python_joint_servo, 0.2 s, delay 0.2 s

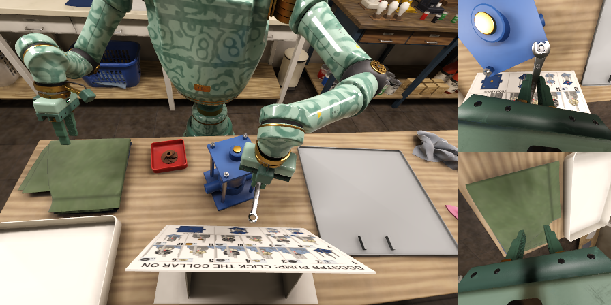R joints 22 35 -9 122 160 141 -134, 445 -315 172, 34 -2 -94, 91 25 33, 38. L joints 77 40 -74 92 117 -118 83, 504 224 190, -1 1 -100, 11 99 1, 13. Torso joints 390. Base. Camera 770 148 660, -59 -2 -81, -14 99 8
right.servo_j([0.383, 0.604, -0.150, 2.132, 2.786, 2.467, -2.342])
right.gripper.move(0.038)
left.servo_j([1.344, 0.699, -1.285, 1.602, 2.036, -2.061, 1.445])
left.gripper.move(0.013)
torso.move(0.390)
base.move(0.000, 0.000, 0.000)

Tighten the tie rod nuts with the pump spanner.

right.servo_j([0.381, 0.604, -0.146, 2.132, 2.788, 2.466, -2.343])
left.servo_j([1.325, 0.662, -1.262, 1.617, 2.035, -2.087, 1.214])
left.gripper.move(0.000)
